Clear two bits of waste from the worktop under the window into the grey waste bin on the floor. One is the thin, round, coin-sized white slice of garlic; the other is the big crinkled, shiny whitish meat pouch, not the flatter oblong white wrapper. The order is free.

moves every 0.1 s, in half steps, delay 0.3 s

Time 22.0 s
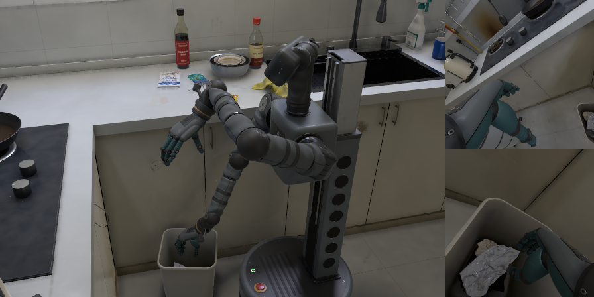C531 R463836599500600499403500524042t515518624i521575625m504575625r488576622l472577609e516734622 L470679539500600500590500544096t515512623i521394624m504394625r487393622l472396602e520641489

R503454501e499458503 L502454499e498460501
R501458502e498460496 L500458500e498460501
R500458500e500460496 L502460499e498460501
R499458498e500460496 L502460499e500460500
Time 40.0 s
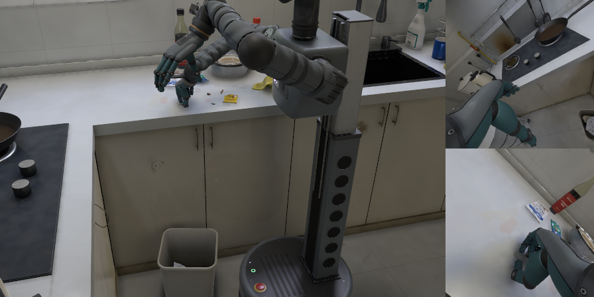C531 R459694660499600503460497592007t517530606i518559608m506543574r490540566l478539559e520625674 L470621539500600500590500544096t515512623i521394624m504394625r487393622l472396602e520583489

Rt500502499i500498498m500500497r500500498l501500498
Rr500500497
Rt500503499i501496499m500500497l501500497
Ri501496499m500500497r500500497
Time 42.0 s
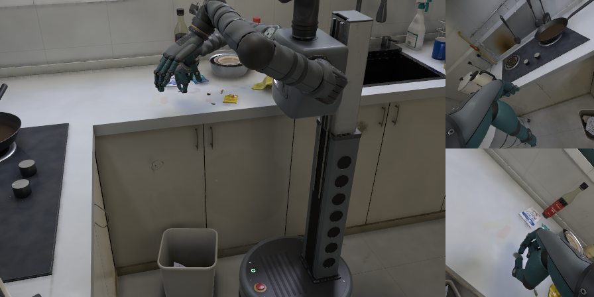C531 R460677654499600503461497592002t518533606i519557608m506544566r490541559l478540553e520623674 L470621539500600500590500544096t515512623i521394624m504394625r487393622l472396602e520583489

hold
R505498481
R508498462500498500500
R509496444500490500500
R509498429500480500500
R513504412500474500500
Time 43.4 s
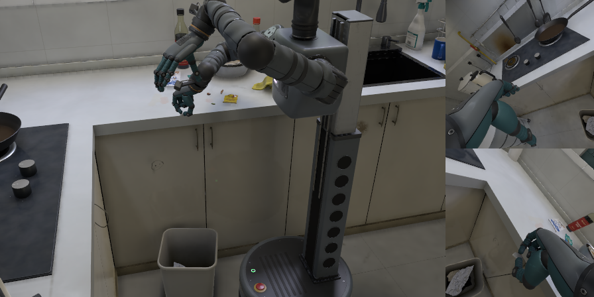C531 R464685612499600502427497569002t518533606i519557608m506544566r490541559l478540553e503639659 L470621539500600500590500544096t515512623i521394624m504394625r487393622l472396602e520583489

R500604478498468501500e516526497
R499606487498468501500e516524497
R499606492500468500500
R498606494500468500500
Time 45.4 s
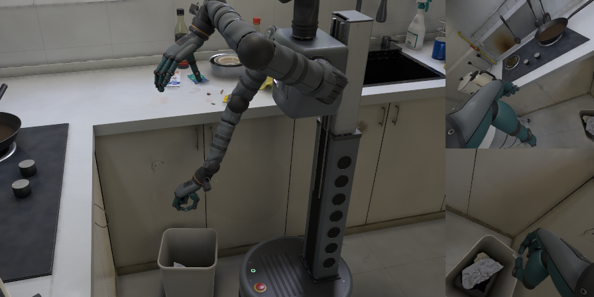C531 R463779597499600499400499496002t518533606i519557608m506544566r490541559l478540553e514675623 L470621539500600500590500544096t515512623i521394624m504394625r487393622l472396602e520583489

R502504499e492502497 L502504499
R502512499e492512497 L502512499e498516501
R500520500e497522499 L502522499e498524501
R500530500e499532498 L504532500e498534501
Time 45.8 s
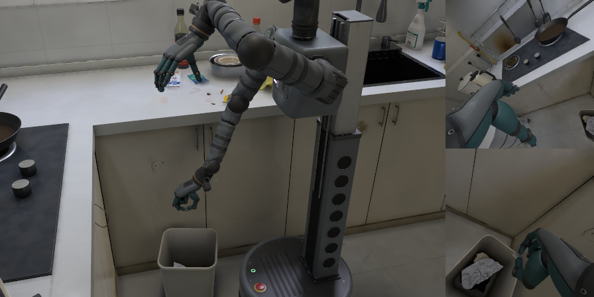C531 R463779597499600499400499496002t518533606i519557608m506544566r490541559l478540553e514675623 L470621539500600500590500544096t515512623i521394624m504394625r487393622l472396602e520583489

R503540501e500540496 L504540500e498542501
R502546499e503546486 L502546499e497546499
R502550499e505548476 L502550499e497546499
R502544499e503544486 L502544499e497544499
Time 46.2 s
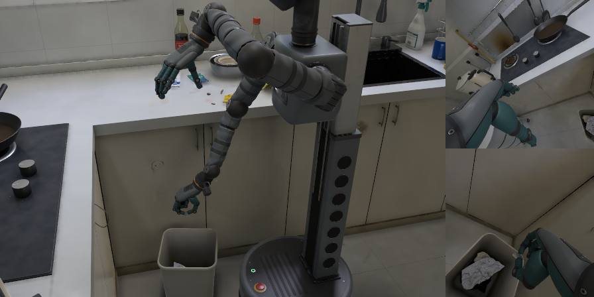C531 R463785597499600499400499496002t518533606i519557608m506544566r490541559l478540553e514680623 L471627539500600500590500544096t515512623i521394624m504394625r487393622l472396602e520588489

R500538500i501496497e500540496 L502538499e500542500
R501538502e499540498 L504538498e500540500
R502540499e498542496 L504540498e500542500
R502540499e498542496 L502540499e498544501
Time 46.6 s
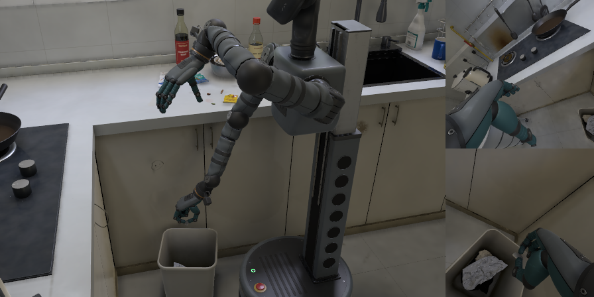C531 R463796597499600499400499496002t518533606i519557608m506544566r490541559l478540553e514690620 L470638539500600500590500544096t515512623i521394624m504394625r487393622l472396602e520598489

R500540500e500542496 L502542499e498544501
R500538500e500540500 L503540501e498542501
R502538499e499540498 L503540501e498542501
R503538501e500540500 L502538499e498542501
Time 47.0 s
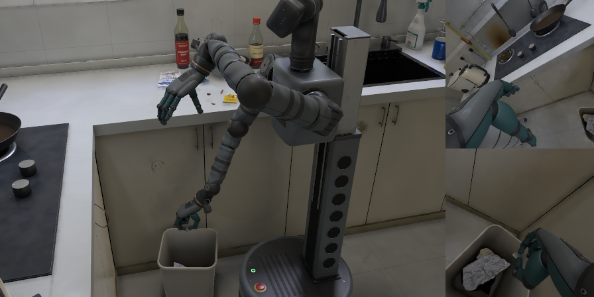C531 R463805597499600499400499496002t518533606i519557608m506544566r490541559l478540553e514699620 L470647539500600500590500544096t515512623i521394624m504394625r487393622l472396602e520607489

R502538499e499540498 L502540499e498542501
R501540502e500540494 L502540499e500542500
R500540500e501542491 L502540499e498542501
R502536499e500540500 L504536498e500540500
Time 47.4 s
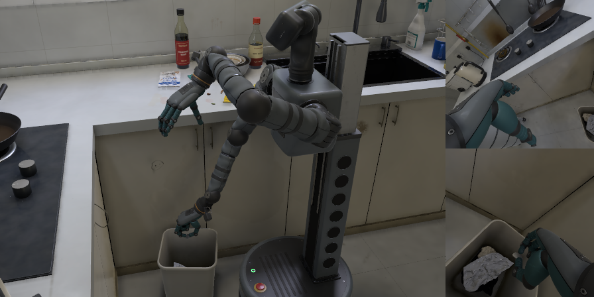C531 R463814597499600499400499496002t518533606i519557608m506544566r490541559l478540553e514708620 L470656539500600500590500544096t515512623i521394624m504394625r487393622l472396602e520616489

R502536499e499538503 L504536498e500540500
R501538502e499540498 L502540499e498542501
R500538500e500540496 L502540499e498542501
R502538499e499540498 L503538501e498540501
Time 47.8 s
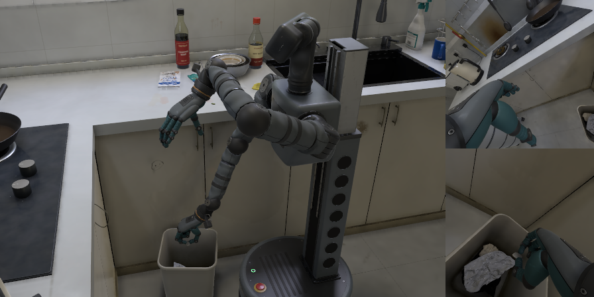C531 R463823597499600499400499496002t518533606i519557608m506544566r490541559l478540553e514717620 L471665539500600500590500544096t515512623i521394624m504394625r487393622l472396602e520625489

R502538499e499540498 L503538501e498542501
R500538500e499540498 L502538499e498542501
R500534500e497538508 L502536499e500540500
R500526500e494534522 L502528499e501536502
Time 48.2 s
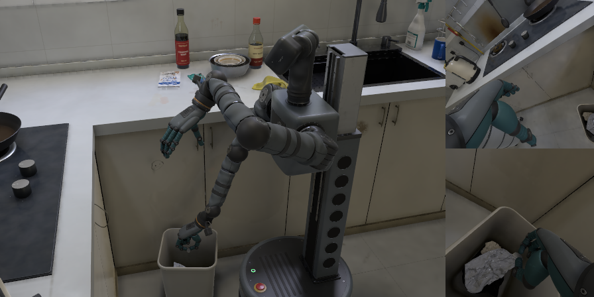C531 R463832597499600499400499496002t518533606i519557608m506544566r490541559l478540553e514726620 L471674539500600500590500544096t515512623i521394624m504394625r487393622l472396602e520634489

R501516502e495522515 L502516499e501524502
Re499508503 L502506499
hold
hold
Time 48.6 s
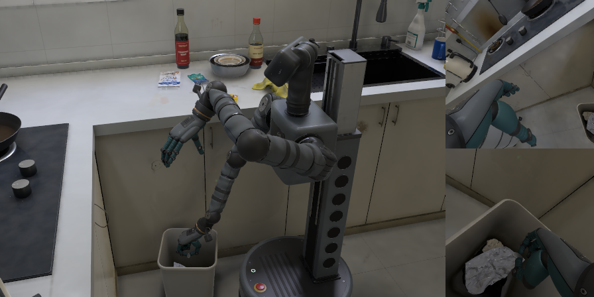C531 R463839597499600499400499496002t518533606i519557608m506544566r490541559l478540553e514734623 L470681539500600500590500544096t515512623i521394624m504394625r487393622l472396602e520642489

R502500499
hold
Rt500501499i500497499
Ri500499500
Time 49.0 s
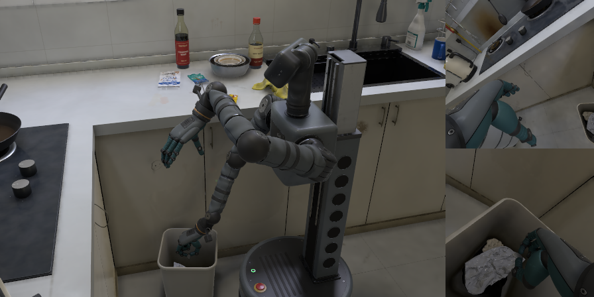C531 R463839597499600499400499496002t518533606i519557608m506544566r490541559l478540553e513735624 L470681539500600500590500544096t515512623i521394624m504394625r487393622l472396602e520643489

R502496499t500499500i500501500
hold
R500496500t500497500i500502499
R500494500t500495500i499507500m500500502r500500502l500500502
R501492502t499490501i498512500m500499505l500499504
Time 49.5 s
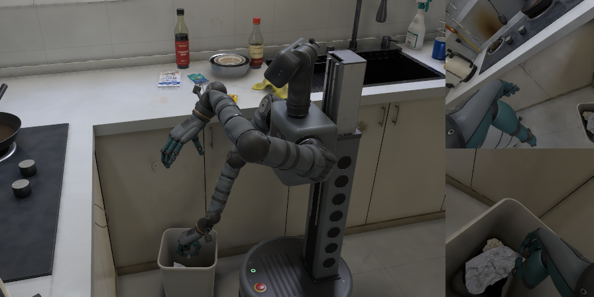C531 R463839597499600499400499496003t518533606i519557608m506544566r490541559l478540553e513735624 L470681539500600500590500544096t515512623i521394624m504394625r487393622l472396602e520643489

R500490500t498487501i497516500m500500506
R500488500i498513500m500500505r500500502l501499503
R500490500t499494500m500500503r500500502l501499502
Rm500500502r500500502l501500502
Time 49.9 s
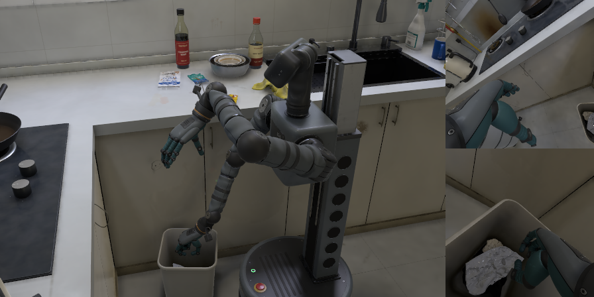C531 R463838597499600499400499496012t518527606i518564608m506544568r490541561l478540555e513735625 L470681539500600500590500544096t515512623i521394624m504394625r487393622l472396602e520643489

Rr500500502
Rm500500501r500500502
hold
Rr500499501
